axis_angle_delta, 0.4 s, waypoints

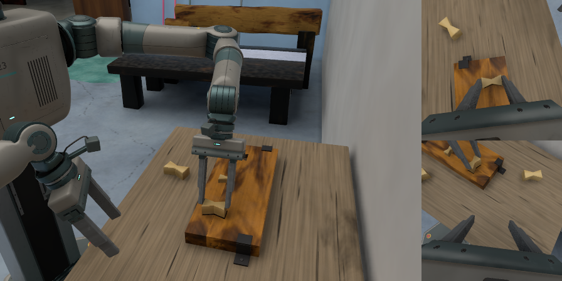R 507 -124 129, 30 27 -91, 67 -74 0, 100. L 615 120 79, 11 -36 -93, -96 -29 0, 59. Base. Camera 986 -483 684, -46 73 -51, 85 52 -2

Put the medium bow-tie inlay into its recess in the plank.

right position: 0.0 0.1 -0.1
left position: 0.0 0.1 -0.4; rotation: -0.01 0.13 -0.99 0.5; gripper: 4.5
base: 0.0 0.0 0.0
